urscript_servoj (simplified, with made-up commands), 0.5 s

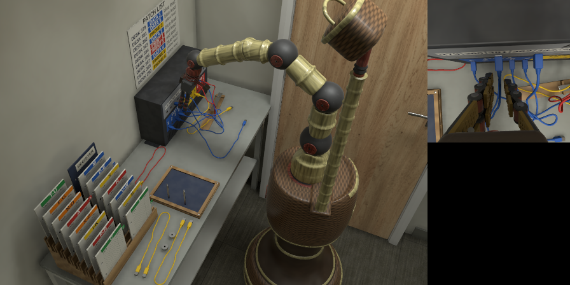R joints 19 -2 51 70 2 47 -8, 641 -202 1004, 25 -5 -97, -21 -98 0, 19. Torso joints 163. Camera 165 1292 2308, 15 -69 -71, -98 -22 0
servoj([0.3349, -0.0397, 0.8883, 1.2147, 0.0428, 0.8229, -0.1446])
rq_move(219)
set_torso([0.163])

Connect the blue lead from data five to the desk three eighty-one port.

servoj([0.3343, -0.0406, 0.8884, 1.2154, 0.0427, 0.8228, -0.1440])
rq_move(255)
